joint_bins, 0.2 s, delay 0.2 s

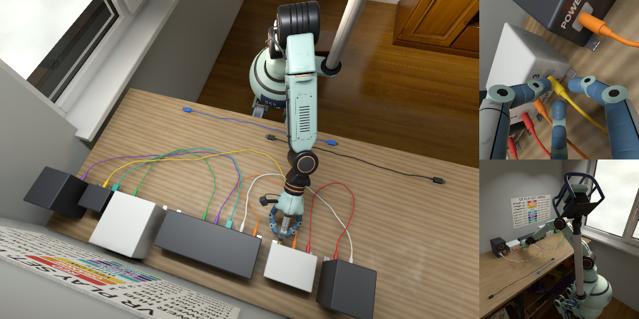R joints -19 26 96 82 -16 108, 663 173 828, 75 1 -66, -66 -1 -75, 25, tips 0 -19 146, 18 11 147, -19 11 147. Torso joints 97. Base. Camera 796 126 1649, -38 -18 -91, -31 95 -6

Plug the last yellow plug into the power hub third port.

125 133 146 72 87 187 35 128 129 128 125 126 126 131 126 126 128 128 128 128
